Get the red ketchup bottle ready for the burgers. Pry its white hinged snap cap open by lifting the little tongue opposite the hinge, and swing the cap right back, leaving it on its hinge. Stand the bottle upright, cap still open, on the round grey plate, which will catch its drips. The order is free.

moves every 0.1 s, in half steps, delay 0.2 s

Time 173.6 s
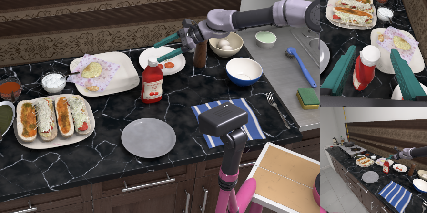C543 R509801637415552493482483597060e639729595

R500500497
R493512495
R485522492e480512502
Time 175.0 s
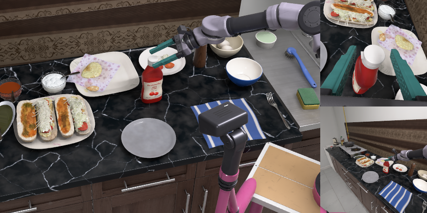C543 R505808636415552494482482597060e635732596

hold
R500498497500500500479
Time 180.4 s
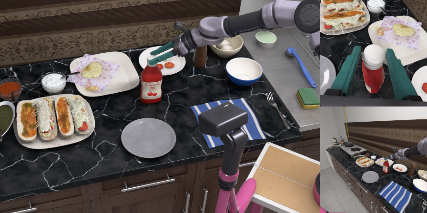C543 R504807636417556501507507599044e628724589

hold
hold
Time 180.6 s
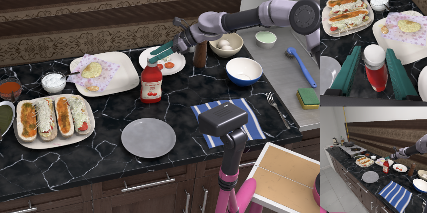C543 R504806636419558495507518598044e625724588

hold
R500498497500500500516
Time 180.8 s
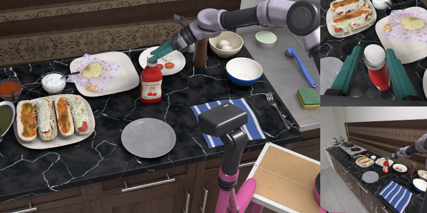C543 R504806636419558492507523597044e624725588

hold
hold
hold
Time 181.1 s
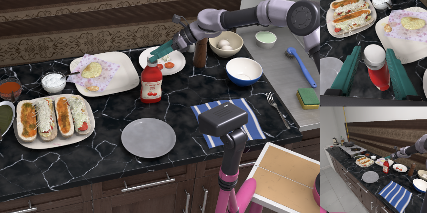C543 R504806636419558492507523597044e624725588

hold
hold
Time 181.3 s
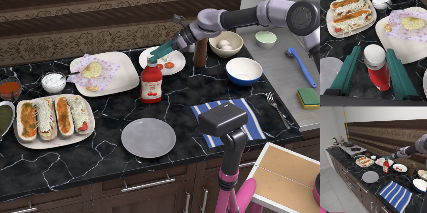C543 R504806636419558492507523597058e624725588

hold
R504500502513500502500
R510502507527500505500
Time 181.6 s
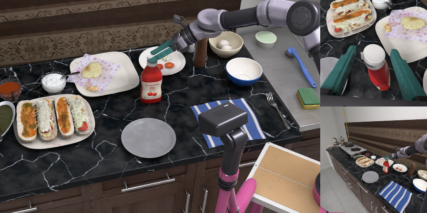C543 R504806636419558492507523597060e624725588

R509488513534500507500
R501470516531498507500
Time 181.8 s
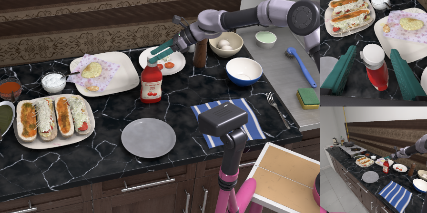C543 R504806637419558495507518598060e624725588

R494460520525498507500
R495466524518496505500
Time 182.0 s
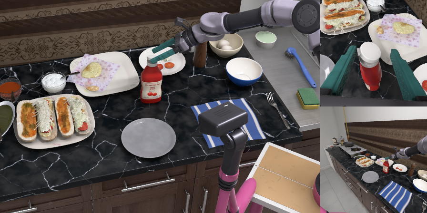C543 R505805639417556502506506600060e628724588

R493478537
R492494551501496499500
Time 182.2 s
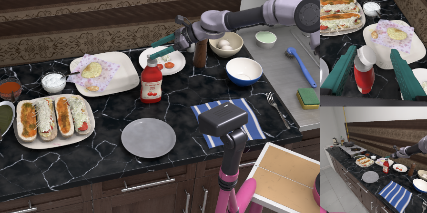C543 R504801641416554506505498600060e629723588

R492512553494496497500
R492524548492498497500
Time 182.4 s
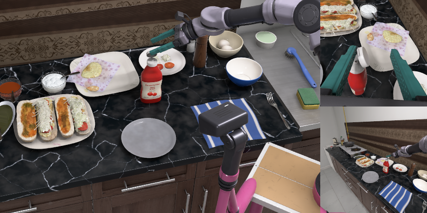C543 R504800645416554506504496600060e629723589

R495520530
R498508510499500501500
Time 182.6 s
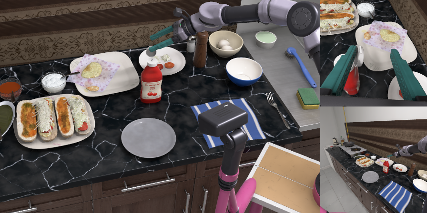C543 R503801651417555503502498600060e625727590

hold
R502498496500500500500
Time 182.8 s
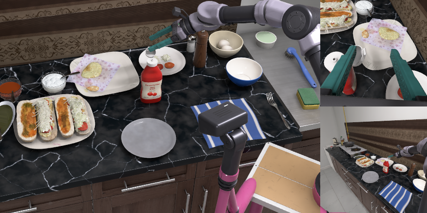C543 R502804654417555502502500600060e622732592

hold
hold
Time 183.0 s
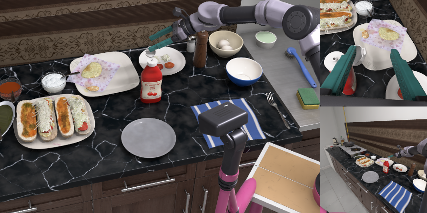C543 R503804654416555502502500600060e623732592

R520494492500496500520
R540492485500490500500
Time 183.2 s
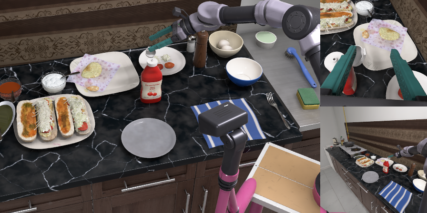C543 R503804654417555502502500600060e623732592

R554508470500484500500e552490512
R549532452500480500500
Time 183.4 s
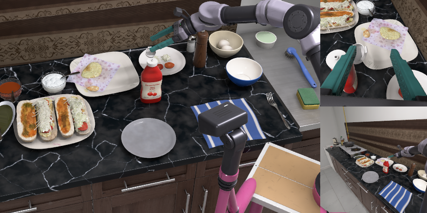C543 R505803653417555500500500600060e624732592

R532564443500480500500
R505580441500482500500
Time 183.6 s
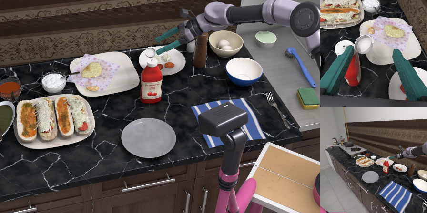C543 R510805650417555495494500600080e628730593

R482588446500486500500
R466580455500490500500
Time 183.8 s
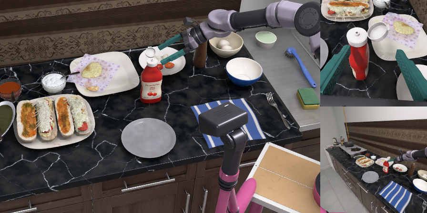C543 R513812644417555489487500599080e632732595

R455568468
R450558481
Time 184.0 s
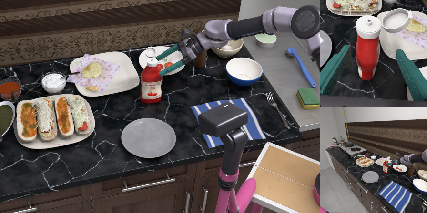C543 R510822639418555486483500598080e631736598

R452546487
R464532490
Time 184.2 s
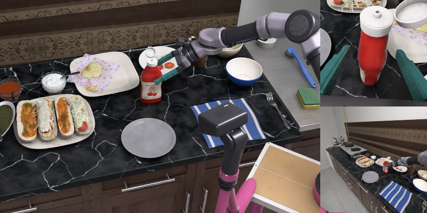C543 R505829636418555484481500598080e628742599

R478516493
hold
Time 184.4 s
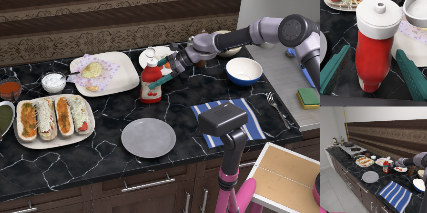C543 R501833635418555484481500598080e623747600

hold
hold
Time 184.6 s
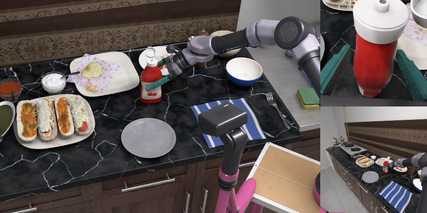C543 R499835635418555484481500598080e621749600

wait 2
R501496499
hold
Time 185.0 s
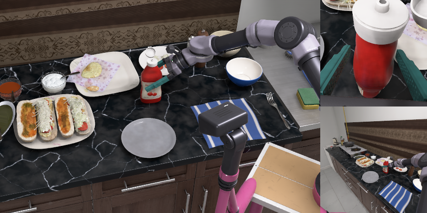C543 R499835635418555485482500598080e621749600

R501496499
hold
hold
R500496497500500500466
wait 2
R503498497
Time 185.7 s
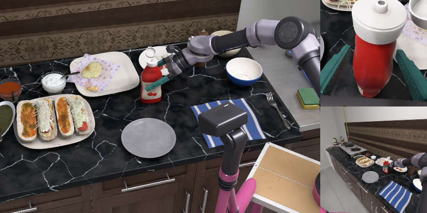C543 R499835635418555485482500598080e621749600

hold
hold
